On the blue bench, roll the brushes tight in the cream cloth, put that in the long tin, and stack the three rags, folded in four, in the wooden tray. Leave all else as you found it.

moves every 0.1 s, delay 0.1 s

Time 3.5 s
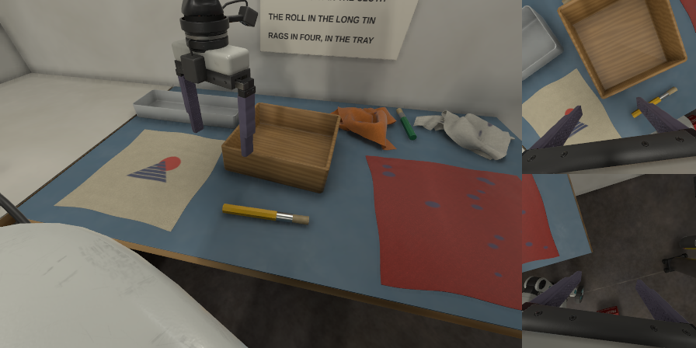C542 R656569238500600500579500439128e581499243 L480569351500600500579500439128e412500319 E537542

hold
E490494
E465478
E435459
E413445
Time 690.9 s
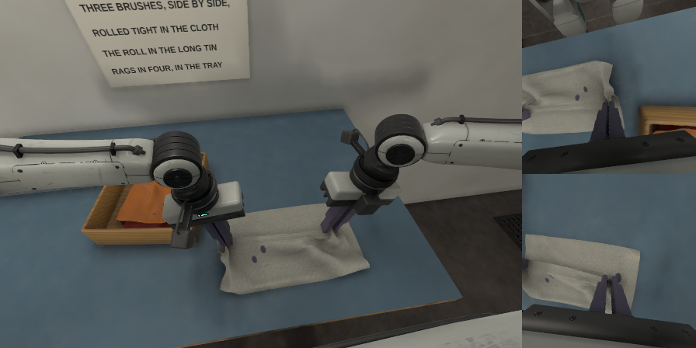C550 R539625313484599498598517513010e618544287 L481625306513599501402513487002e402543284 E490550

R506475487498500496500 L507476486497500504500
R507475486498500496500 L506475486497500504500
R506476485497500496500 L505475486498500504500
R504477486497500496500 L505477486498500503500e510483504
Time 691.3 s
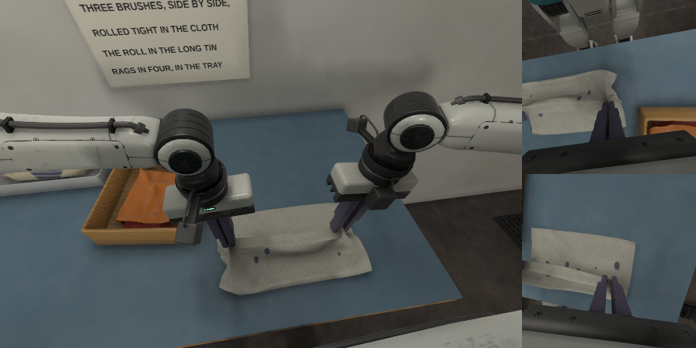C550 R541614308490599495599511512010e619540286 L484614300507600498401507487002e406537286 E490550

R504479487498500496500 L504479487497500502500
R504480488498499497500 L504480488497500502500
R503481488497500497500 L504481487497501502500
R503482487e498489500 L503481487497501502500
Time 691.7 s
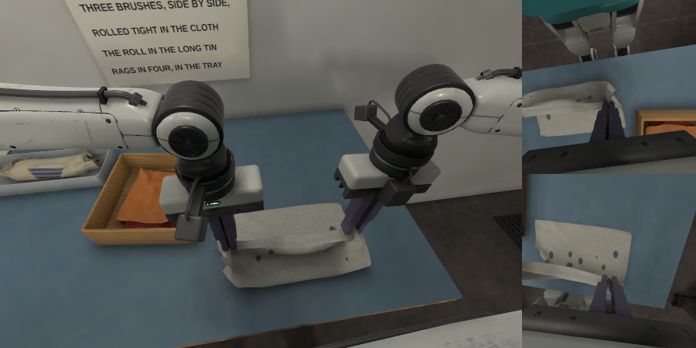C550 R543604302495600492599506512010e619536286 L485604294503600495401503487002e409530287 E490550

R503483488498500498500 L502483488497500502500
R502490493 L501490493
R500497498 L501497498
hold
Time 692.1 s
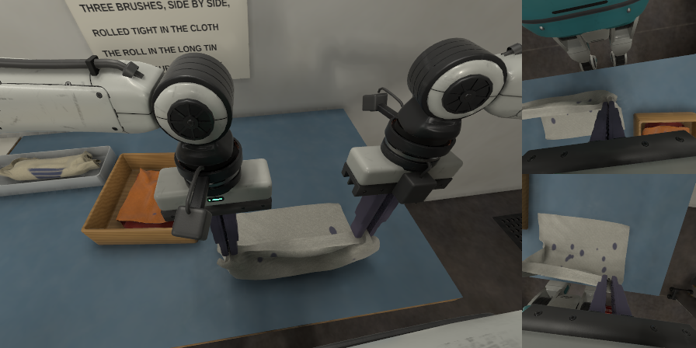C550 R544597297498599490599504512010e619533286 L486597290501600492401500487002e411527288 E490550

R500500500
hold
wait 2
R499502508 L499502507501500500500
R498504516501500500500 L497504515502500500500
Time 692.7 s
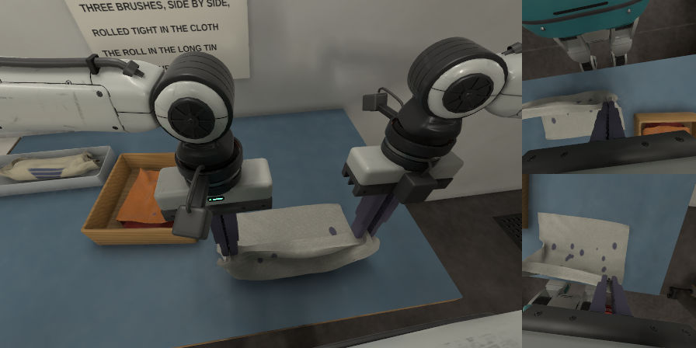C550 R544597297498599489599503512010e619533286 L487597290501600491401500487002e411527288 E490550

R497507519502500500500 L496507518502500500500
R497509518503500501500 L497509518502500500500
R497512519504500501500 L497512520503500501500
R498516521504500500500 L497516520503500501500
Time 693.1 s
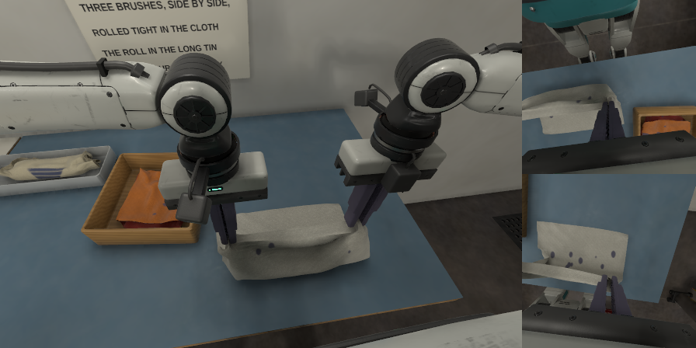C550 R543600304497600492599504512010e617534288 L485600297501600494401500487002e411529288 E490550

R498519521503500500500 L497519520503500500500e501506501
R497520520504500501500 L497520519
R498519517 L497519517502500500500
R498518515503500500500 L497518515503500500500
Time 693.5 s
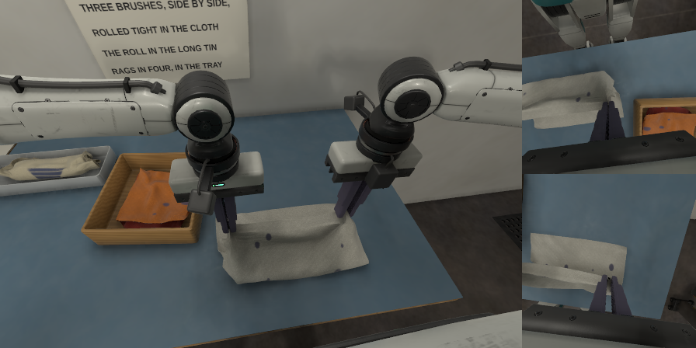C550 R542608313497600497599504512010e615537290 L484608306500600497401500487002e412532288 E490550

R498517514 L497517514503500500500
R499516513502500501500 L498516512502500499500
R498516511 L499516511
R499515510501500500500 L498515510502500500500
